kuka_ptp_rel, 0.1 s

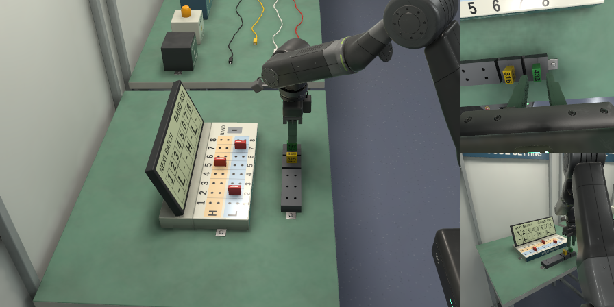R joints 34 44 73 0 63 -31, 488 -371 74, 0 0 -100, -5 -100 0, 28. Torso joints 385. Base. Camera 544 747 947, 7 -77 -64, -100 -4 -7

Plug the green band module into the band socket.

PTP_REL {A1 -0.01, A2 0.61, A3 0.33, A4 0.01, A5 -0.93, A6 0.01}
